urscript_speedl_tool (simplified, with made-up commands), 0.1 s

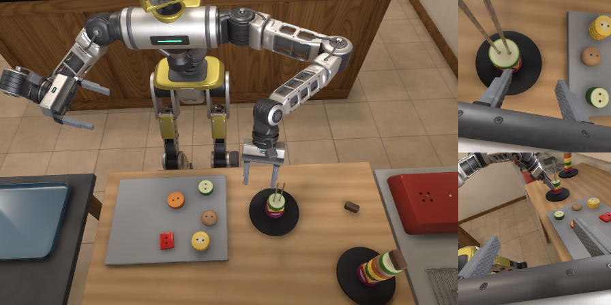R -379 608 531, 93 34 -14, -16 4 -99, 110. L 63 757 374, -8 86 -51, -99 0 16, 66. Camera 1732, -3 85 53, 100 3 0

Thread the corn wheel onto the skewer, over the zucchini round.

right: speedl(in_tool([0.000, 0.000, 0.000, 0.00, 0.00, 0.00]), a=5)
right: rq_move(0)
left: speedl(in_tool([0.098, 0.198, 0.081, -0.02, 0.01, 0.04]), a=5)
left: rq_move(103)
